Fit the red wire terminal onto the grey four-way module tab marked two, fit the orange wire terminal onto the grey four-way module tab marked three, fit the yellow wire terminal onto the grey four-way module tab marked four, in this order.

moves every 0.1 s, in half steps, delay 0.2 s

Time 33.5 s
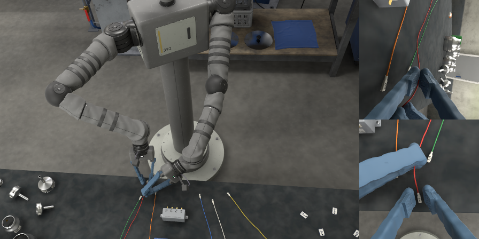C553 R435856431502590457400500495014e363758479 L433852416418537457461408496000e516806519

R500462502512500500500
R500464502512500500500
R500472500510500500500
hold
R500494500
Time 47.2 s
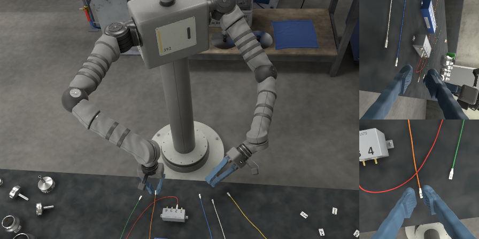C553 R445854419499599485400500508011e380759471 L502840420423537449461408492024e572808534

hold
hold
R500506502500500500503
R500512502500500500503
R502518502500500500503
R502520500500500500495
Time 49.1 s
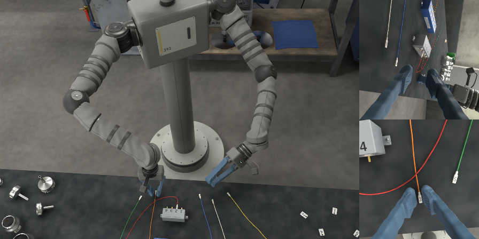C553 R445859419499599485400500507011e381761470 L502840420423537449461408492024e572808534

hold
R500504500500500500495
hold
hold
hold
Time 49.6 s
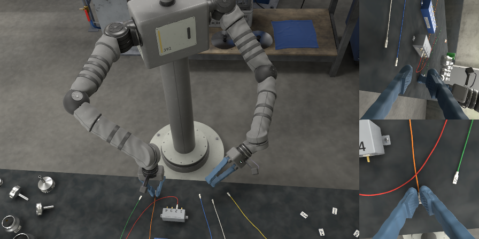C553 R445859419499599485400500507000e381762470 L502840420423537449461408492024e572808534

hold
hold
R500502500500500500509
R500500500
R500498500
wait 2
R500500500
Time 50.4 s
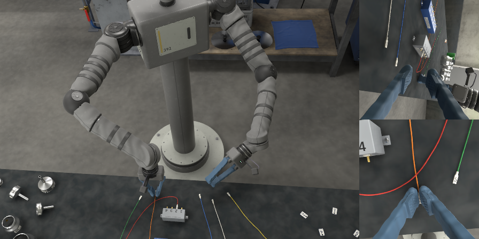C553 R445859419499599485400500507005e381762470 L502840420423537449461408492024e572808534

R500502500
R500504500
R500504500
R500504500
R500504500
hold
hold
R500504500500500500495
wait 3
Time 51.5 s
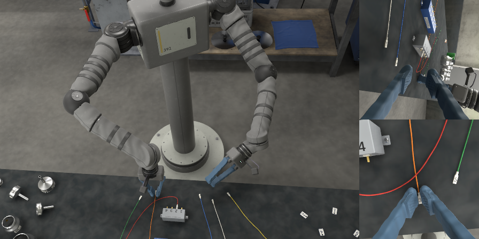C553 R445859419499599485400500507005e381762470 L502840420423537449461408492024e572808534

hold
hold
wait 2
R500500500 L486500502500500500497
R500496500 L468500505
R500490500 L441498508
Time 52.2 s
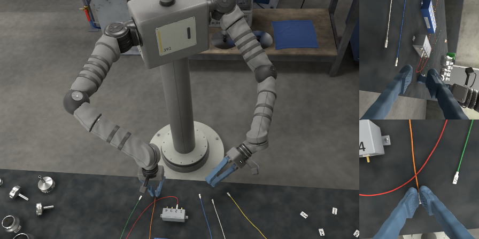C553 R445859419499599485400500507002e381762470 L502840420423537449461408492024e572809534

R498484502 L419496510502502502500
R495482515498498500500 L395496512506504501500
R491482528494496501500 L376496511508506501500e460486466
R484478537486492500500 L366498511510506500500
R483476542478488502500 L363502508510506500500
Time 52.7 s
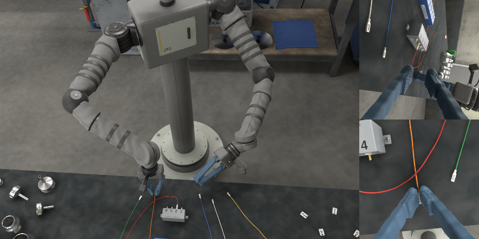C553 R444857420499599485400500506002e380761470 L488840421422538451461408491021e569809532

R483470542474486501500 L363508504510506500500
R485468541472484501500 L366514499510506500500
R486468539476486500500 L377522493508506499500
R488470537482490499500 L396528488506506499500
R492480526 L423530487
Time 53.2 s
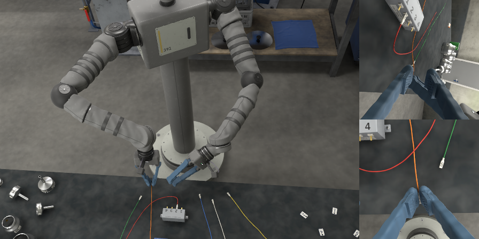C553 R440851429501594467400500497002e368757476 L457842422419541458461409486021e550806522

L447528487
L470520491
hold
L494504499
hold
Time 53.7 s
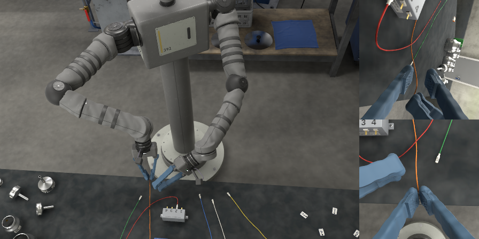C553 R439849432502593463400500494002e364756478 L446846420419542460461409485021e537807519

hold
hold
L491508493502498500495
R500500500498500500500 L480518487
L471524483500496500500
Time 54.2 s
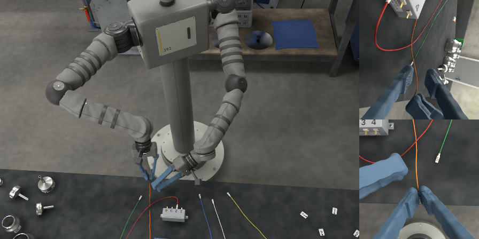C553 R439849432502593463400500494002e364756478 L446847420419542460461409485021e537807519

L466528481
L468526479500494500500
L468526479
L477520486
L486512492
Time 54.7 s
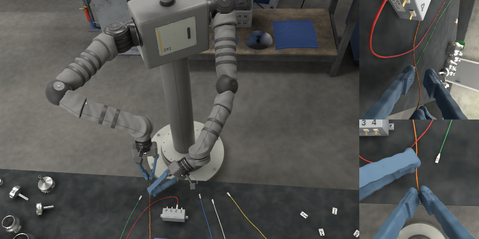C553 R439849432502593462400500494002e364756478 L440851416420542458461409484016e527806518

hold
hold
hold
L500500500500500500484
hold
hold
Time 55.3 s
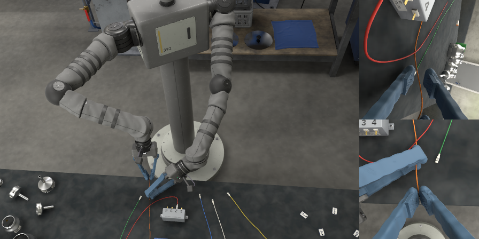C553 R439849432502593462400500494002e364756478 L438853415420542457461409483016e520805518

hold
hold
hold
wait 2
R500512498498496498500 L500498500
R498524498496494499500 L500496500
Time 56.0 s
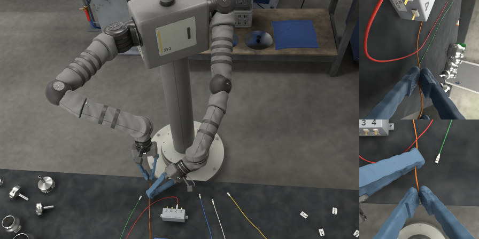C553 R439849432502593462400500494002e364756479 L438853415420542457461409483000e520805518

R495534497494492499500
R495536497492492499500 L500496500
R497536496492492499500 L500496500
R497534496492492499500 L500496500
R497524496494494499500
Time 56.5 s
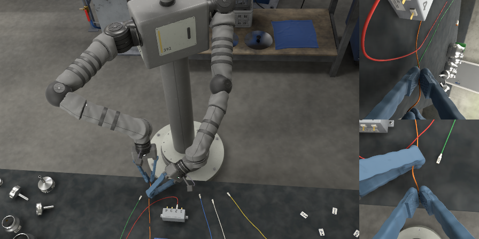C553 R439854432504591459401500490002e364759479 L438853415420542457461409483000e520805518

R498514498496496499510 L502498500
R500504500498498498508
R500500500500500500500
R500500500
hold
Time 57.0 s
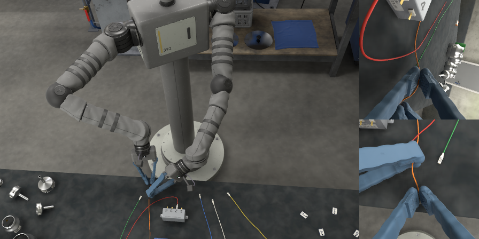C553 R439857431506590456401500487002e363761479 L438852415420542457461409483000e521805518

hold
R500498500
R500488500504500499500
R500476502508500501500
R500466500510500500500
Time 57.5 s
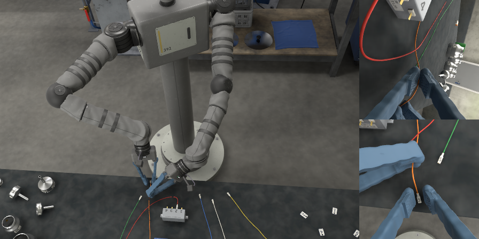C553 R439857431506590457401500487014e363761479 L438852415420542457461409483000e521805518

R500462502511500502500
R500462502513500502500
R500462500513500502500
R500474500
hold
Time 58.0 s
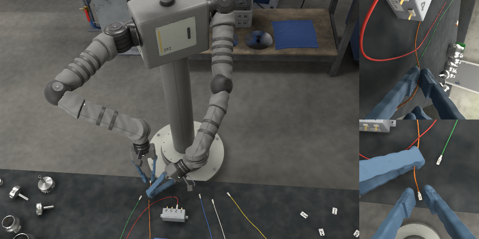C553 R439850431505593464401500487014e363756480 L438852415420542457461409483000e521805518

hold
R500498500
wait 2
R502530489508494501496e514504489
R507556481514488500500
R506558479514488500500
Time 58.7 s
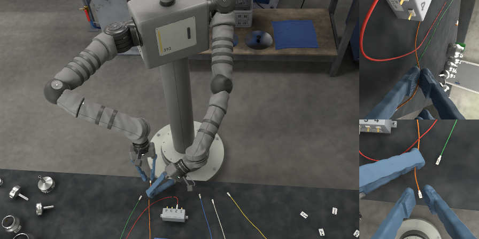C553 R439848431505594466401500487014e363755479 L438852415420542457461409483000e521805518

R504542487
R503522491
R501516496
R502510498500500500500
hold
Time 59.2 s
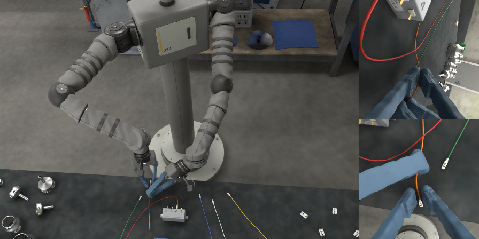C553 R439857428506596473402501482010e367758477 L438852415420542457461409483000e521805518

hold
R500500500500500500490
hold
hold
hold
hold
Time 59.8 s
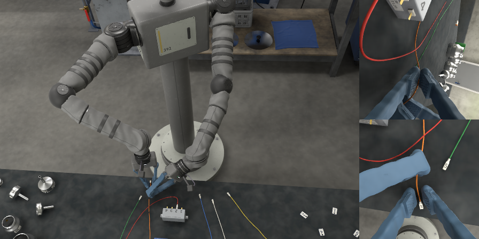C553 R440858428506596473402501482010e367759477 L438852415420542457461409483000e521805518

hold
hold
hold
L500500500500500500524
hold
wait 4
